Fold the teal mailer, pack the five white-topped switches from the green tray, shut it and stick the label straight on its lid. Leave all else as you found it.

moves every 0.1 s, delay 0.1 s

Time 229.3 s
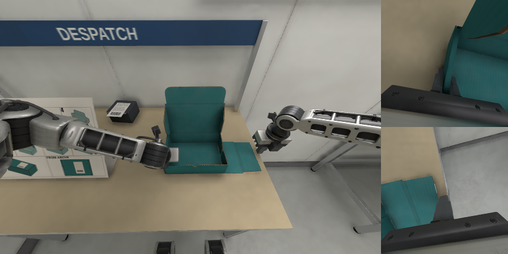C546 R573620330499599511600500503000e618539273 L474620326499585552600500502009e408545297 E499546

hold
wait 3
R499500500
hold
hold
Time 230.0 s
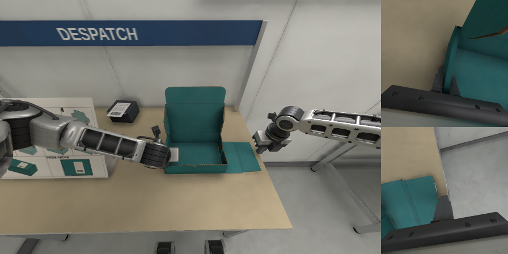C546 R572619330499599511600500503000e618539273 L474620326499585552600500502009e408545297 E499546

hold
R501507501 L500506502503499497500
R500513501499501500500 L500506502503499495500
R495510500 L501506502503499496500
R490503500500501500500
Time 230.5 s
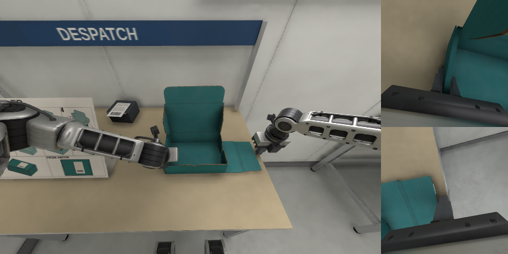C546 R572623330500599510600500502000e617540275 L474620326502585552600496503009e406545296 E499546

R490501501
R495499501
R495495501501499504500 L501506502
R494489501502499507500
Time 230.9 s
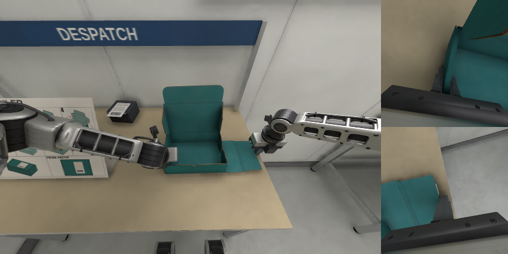C546 R570622330500599510600500501000e616540275 L473620326502585552600496503009e406545296 E499546

R493484500505498509500 L501506502503499500500
R492481500506498511500 L501506503503499501500
R489477500507498513500 L501506503503499502500
R485474501508497514500 L501506503503499502500
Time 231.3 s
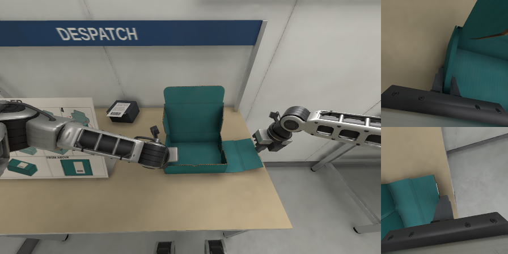C546 R568615330486597518599514504000e621538267 L473620326500585552600498503009e407546296 E499546

R484474501509496513500
R485476502509496512515 L500506502503499500500
R484481503509496511500
R481486503509496511528
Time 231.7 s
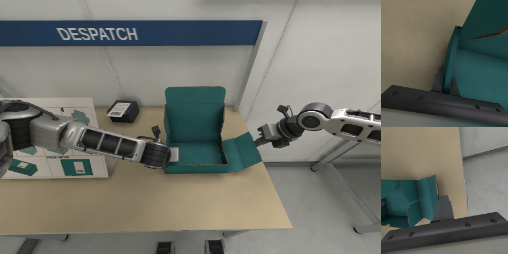C546 R562604330467590529594531512015e624536260 L474620326499585552600500503009e408546297 E499546

R477490503508497508500
R473493503506499504526
R466495503504500501500
R463496502503500500510e490504524
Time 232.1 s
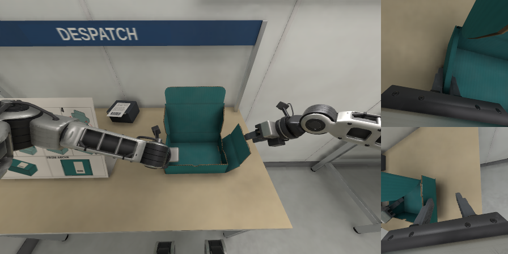C546 R551599331457582537590538519065e623537262 L474620326498585552600500503009e408546297 E499546

R467495501503500500500e491502521
R475495500502500500500e493501516
R479501500502499500500
R478509499502499501504
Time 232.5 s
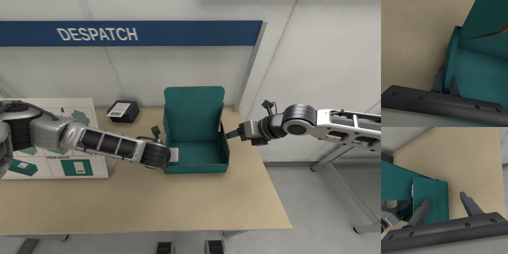C546 R538597332458581541591537520073e619538270 L473620326499585552600499503009e407546296 E499546

R478515499501500500500
R481516499500501498497
R483516498499502494500
R485516497499505489487
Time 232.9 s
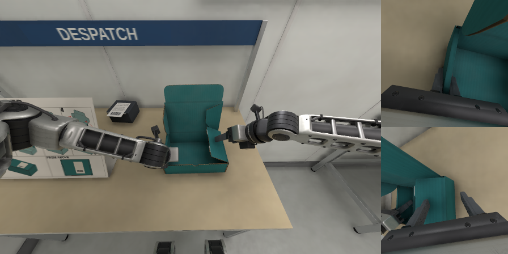C546 R530602331460581543592535520072e614543278 L473620326498585552600500503009e408546297 E499546

R490517497501508484500
R497518498502510481493
R501519498502510482500
R504521498502509484494
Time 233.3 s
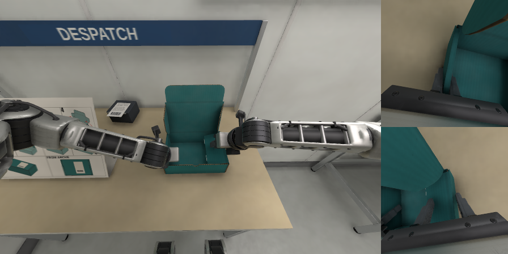C546 R526609330486586548599512508052e602549289 L473620326498585552600500503009e408546297 E499546

R506522499503506490500e485511509
R508520500503502497487e497508499
R508514500503500499500e502505496
R507508500502500499485
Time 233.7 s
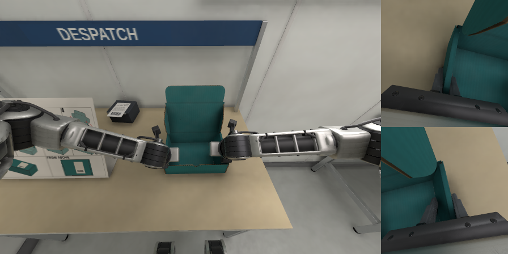C546 R528617329499585553600500502033e599553291 L474620326498585552600500503009e408545297 E499546

R506502501501500500500
R508501501500500499490
R507499501499500498490
R505498501499501497490
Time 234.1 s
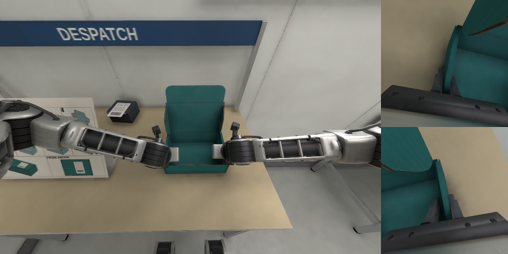C546 R530617329497584555600502503021e601552289 L474620326499585552600500503009e408546297 E499546

R504498502500501498490
R503500502500500498491
R502504501500500498493 L499506502
R500509501500500499494
